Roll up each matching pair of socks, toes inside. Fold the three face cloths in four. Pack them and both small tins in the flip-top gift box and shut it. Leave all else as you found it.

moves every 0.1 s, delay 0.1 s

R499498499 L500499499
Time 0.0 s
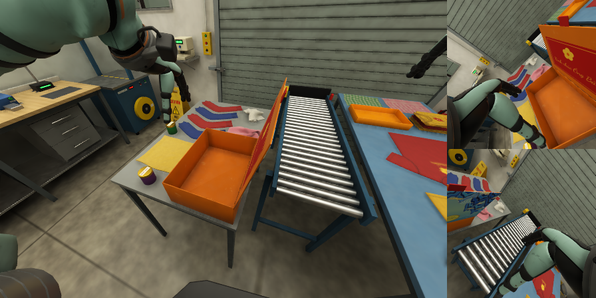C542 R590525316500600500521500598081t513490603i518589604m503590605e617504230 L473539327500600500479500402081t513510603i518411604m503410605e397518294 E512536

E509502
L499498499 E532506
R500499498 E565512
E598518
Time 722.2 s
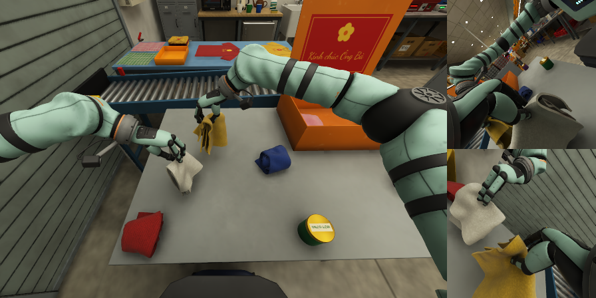C550 R487579342490600501401490508005t517532603i517557604m503542607e573539297 L469580308531595502405531492003t511470605i518455606m503455606e376546262 E500536

R508491497500506501500 L502490502501492500500
R509490497501507501500 L501490502500491500500
R509490496500507501500 L501489503500491500500
R510489497500507501500 L501488503500490500500
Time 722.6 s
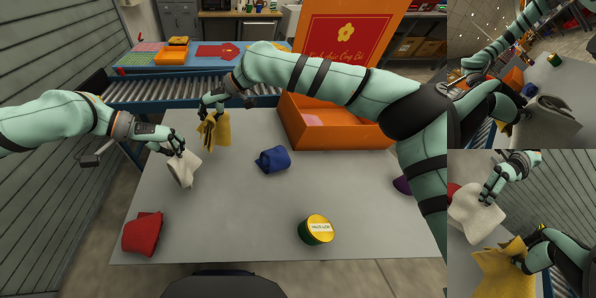C550 R490576341489599502402489517005t516532603i517557604m503542607e578536296 L469577310530595506407531481002t511470605i518455606m502455606e376542261 E500536

R511489497500508501500 L501488503500489500500
R511488496500509501500 L501488504500489500500
R511488496500508501500 L502488504500489500500
R511488496500508501500e510486493 L502487504501488500500
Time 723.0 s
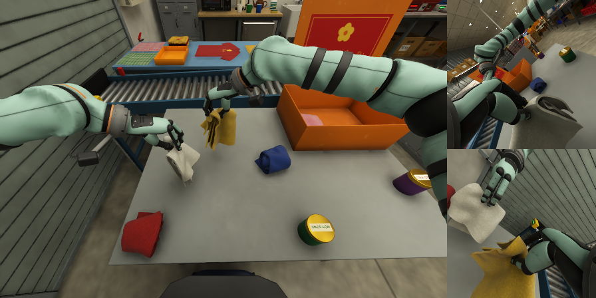C550 R494571340488599504405487528004t516533603i517557604m503542607e583532293 L469572312529595511411531466002t510470605i518455606m502455606e375538260 E500536

R511488497500509501500e510485492 L501487504501488500500
R512488497500509501500 L501487504500488500500
R512488496501509501500 L501487504500488500500t509459475m502517490
R511489496501508501500 L502488504500489500500
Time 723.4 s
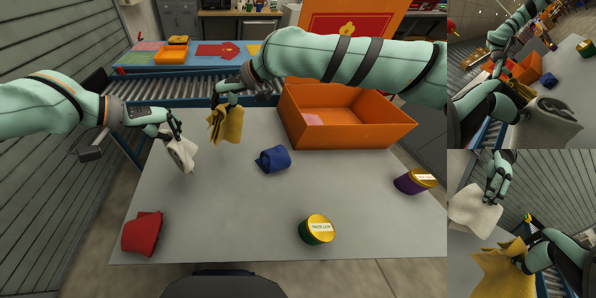C550 R499566339486599506410485540004t516533603i518557604m503542607e589525289 L469566314526595516419531451002t509470605i518456606m502454607e376533259 E500536

R510489496500508501500 L501488504500489500500
R510489497500508501500 L501488505501489500500
R510490497500508501500 L501489505501490500500
R510491496501508501500 L501490504500490500500
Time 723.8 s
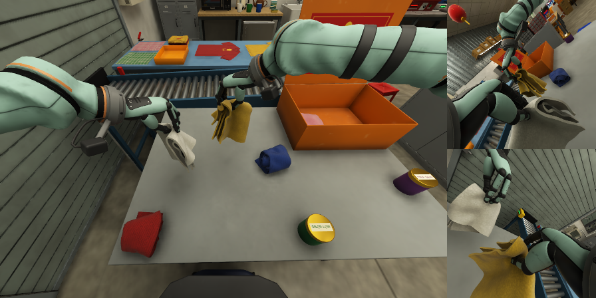C550 R504562338486599508415483551004t516533603i518557604m502542607e593520286 L470562317524595520428531438002t508470604i518456606m503454607e377531260 E500536

R510491496501508500500 L500490504500489500500
R509491496501508500500 L500489504501489500500
R510491496501508501500 L501489505500489500500
R510491496501508501500m503481488 L501489506500489501500
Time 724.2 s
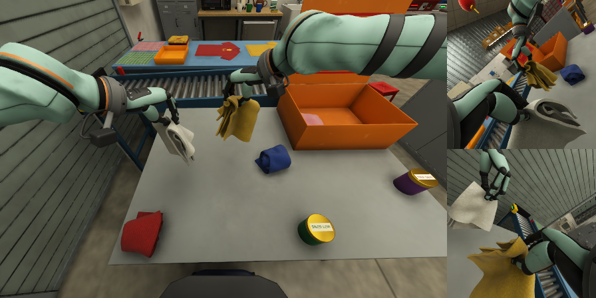C550 R507559337486598511421482559004t516533603i518557604m502543607e596516282 L469558319521595523438531428002t508470604i518457606m503454607e378529262 E500536

R510490496501509501500 L500490506500488501500e507492508
R510490496501509501500 L500490506500488500500
R510491496501509500500 L500489506501488500500
R510491496501509500500 L500489506501488500500
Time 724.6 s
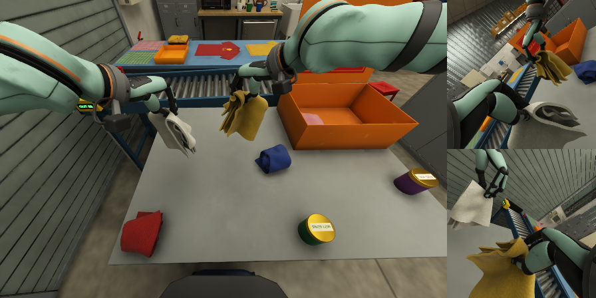C550 R511555336486598514430480568004t515533603i518557604m502543608e599513277 L469554322516595526451530418002t507470604i518457606m503454607e382525265 E500536

R509491496501509501500 L499490506500488500500
R509492496501508501500 L499490506500488500500t512459475
R509491496501508501500e503493493 L500490506501488501500i497527484
R509492497501508500500e502492493 L500491505501489501500
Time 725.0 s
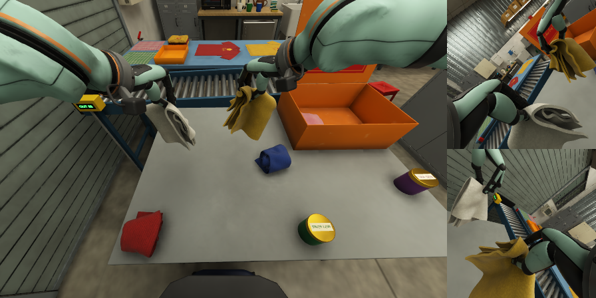C550 R515552335486598517439478576004t515533602i518557604m502543608e601510274 L469550325511595529467531411001t506470604i518458605m504453607e386522269 E500536

R508492496501508500500 L500491505500489500500
R507493496501507501500 L499492505500490500500
R507493497501507501500 L499492504501491500500t513458475
R506494497501506500500 L500493503500492500500
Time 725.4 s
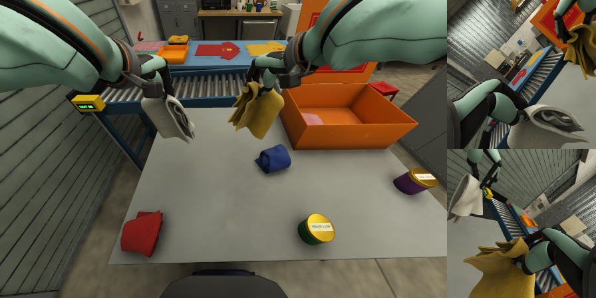C550 R520549334488597521450476583004t515533602i518557604m502544608e603507271 L468547329505595530484531406001t505470604i518459605m504453607e390519272 E500536

R505494497501505500500 L500494503500493501500i497526484
R504496497500504500500 L500494502500494501500m501519489
R504496498500504500500 L500495502500495500500
hold
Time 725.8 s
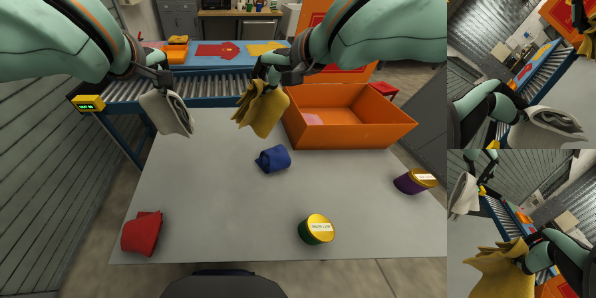C550 R522547333489597523456475586004t515533602i518557604m502544608e603506269 L468545331502595531494531405001t505470604i518460605m504453607e393516274 E500536

L500498499
hold
hold
hold
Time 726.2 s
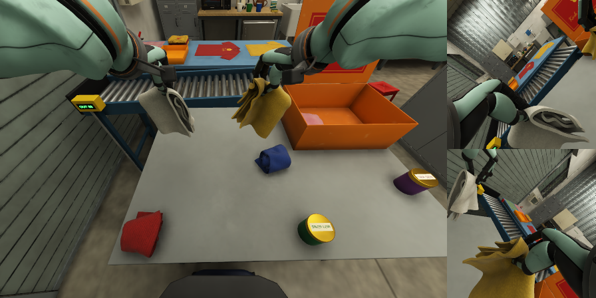C550 R522547333489597523458475587004t515533602i518557604m502544608e604506268 L468544331501595531496531405001t505470604i518460605m503453607e394516275 E500536

hold
hold
R499499499
hold
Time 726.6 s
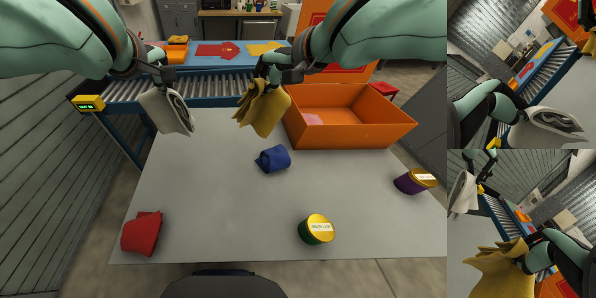C550 R522547333489597523458475587004t515533602i518557604m502544608e603506269 L468544331501595531496531405001t505470604i518460605m503453607e394516275 E500536

hold
hold
R500498498
hold
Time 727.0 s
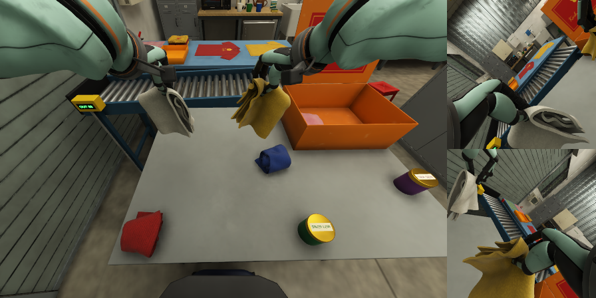C550 R522547333489597523458475587004t515533602i518557604m502544608e603506269 L468544331501595531496531405001t505470604i518460605m503453607e394516275 E500536

B500496500
B500489500
B501480500
B501471500
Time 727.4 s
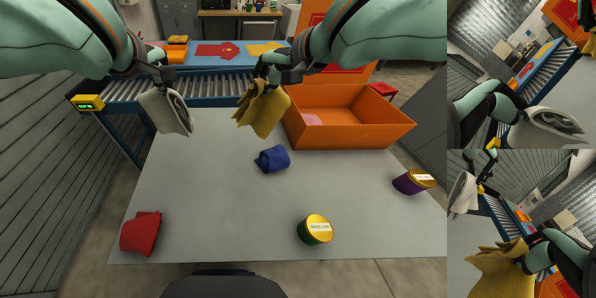C550 R522547333490597523458475587004t515533602i518556604m502544608e605506269 L468544331502595531496531405001t505470604i518460605m503453607e396516275 E500536

B501464501
B501456501
B501450501
B501444501
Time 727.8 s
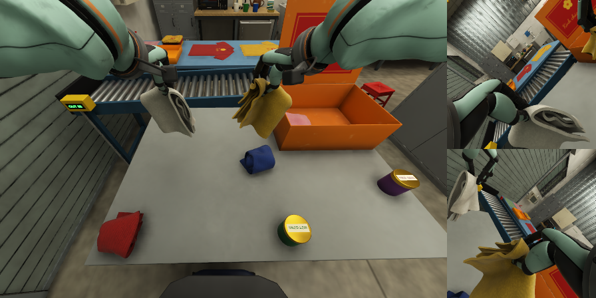C550 R523547333489597523458475587004t515533602i518556604m502544608e604506268 L468544331501595531496531405001t505470604i518460605m503453607e395516275 E500536

B501439501
B501436501
B502433500
B502431500
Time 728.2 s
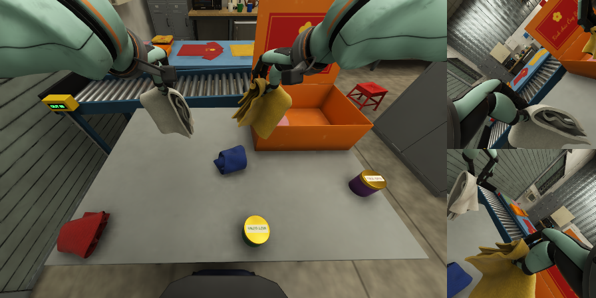C550 R522547333489597523458475587004t515533602i518556604m502544608e607506269 L468544331501595531496531405001t505470604i518460605m503453607e398516275 E500536

B501431501
B501432501
B502434501
B502436501
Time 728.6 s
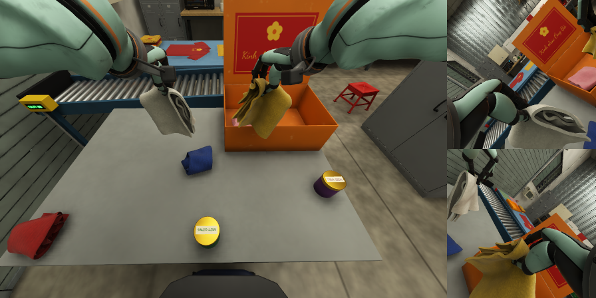C550 R522547333489597523458475587004t515533602i518556604m502544608e603506269 L468544331501595531496531405001t505470604i518460605m503453607e394516275 E500536

B501440501
B501445501
B501451500
B501458500
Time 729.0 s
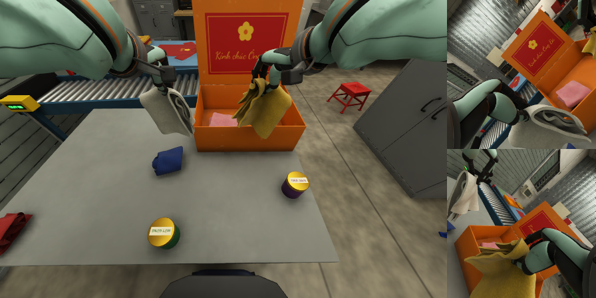C550 R522547333489597523458475587004t515533602i518556604m502544608e603506269 L468544331501595531496531405001t505470604i518460605m503453607e393516275 E500536

B501466501
B501473501
B500481500
B500490500
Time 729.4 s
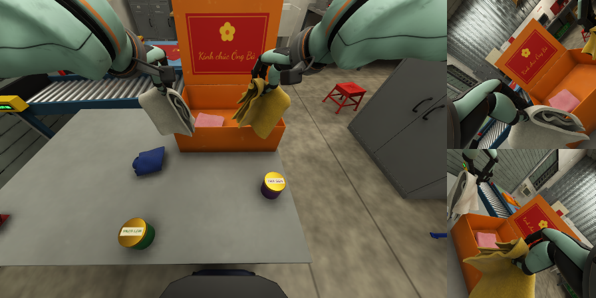C550 R522547333489597523458475587004t515533602i518556604m502544608e602506269 L467544331501595531496531405001t505470604i518460605m503453607e393516275 E500536

hold
hold
hold
hold
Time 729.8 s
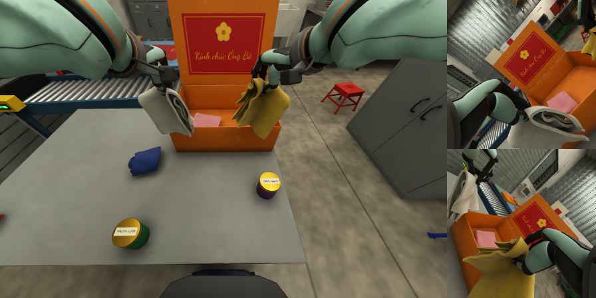C550 R522547333489597523458475587004t515533602i518556604m502544608e602506269 L467544331501595531496531405001t505470604i518460605m503453607e393516275 E500536

hold
hold
hold
hold
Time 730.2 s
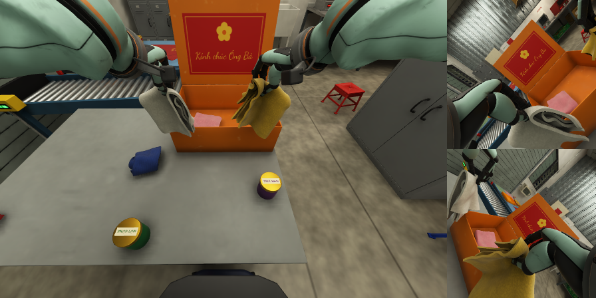C550 R522547333489597523458475587004t515533602i518556604m502544608e603506269 L468544331501595531496531405001t505470604i518460605m503453607e394516275 E500536

hold
hold
hold
hold
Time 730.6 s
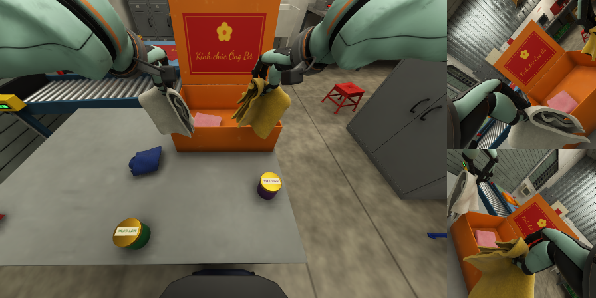C550 R522547333489597523458475587004t515533602i518556604m502544608e603506269 L468544331501595531496531405001t505470604i518460605m503453607e394516275 E500536

hold
hold
hold
hold
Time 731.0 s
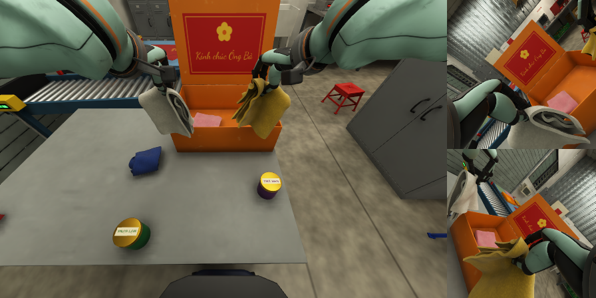C550 R522547333489597523458475587004t515533602i518556604m502544608e603506269 L468544331501595531496531405001t505470604i518460605m503453607e394516275 E500536

hold
hold
hold
hold
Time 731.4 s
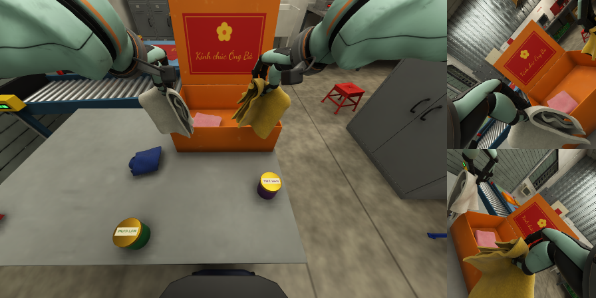C550 R522547333489597523458475587004t515533602i518556604m502544608e603506269 L468544331501595531496531405001t505470604i518460605m503453607e394516275 E500536

R500498504501501500500
R500498509501502500500
R500498512501502501500
R500497515502503501500
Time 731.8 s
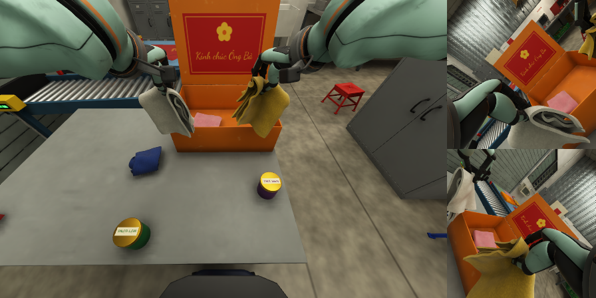C550 R522547335490597524459474587004t515533602i518556604m502544608e602506270 L468544331501595531496531405001t505470604i518460605m503453607e394516275 E500536

R499497516502503501500
R499498517502503501500t504531481
R500497518503503501500
R500497519503504501500
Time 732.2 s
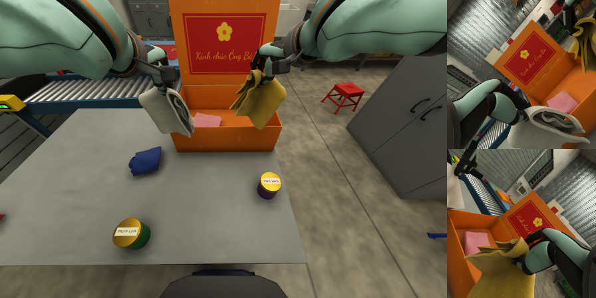C550 R522546342489596526462472588004t514533602i518556604m502544608e600507273 L468544331501595531496531405001t505470604i518460605m503453607e394516275 E500536

R499497520503504501500
R499497521503504501500
R500497521503504501500
R500497521503504501500
